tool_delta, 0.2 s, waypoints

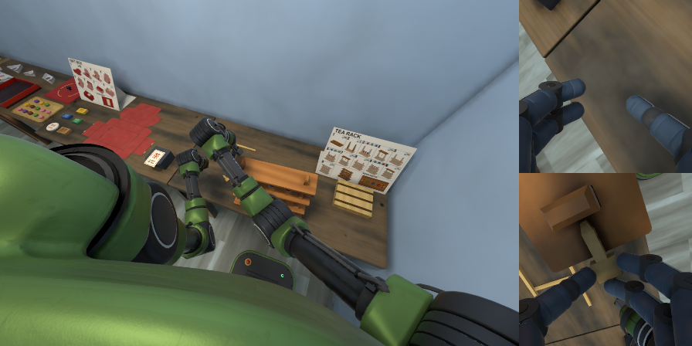R -130 627 437, -1 100 -2, -57 -2 -82, 11, tips 0 -17 145, 12 18 146, -12 5 146. L -360 828 515, -49 84 23, 83 38 40, 36, tips 0 27 145, 12 -26 146, -12 -26 146. Base. Camera 1720, 0 86 51, 100 0 0

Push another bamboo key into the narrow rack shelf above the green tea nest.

R510496501500500500489t500505498i500492497m500499500 L500500500500500500499t500499500i500500499m500500500 B500500500
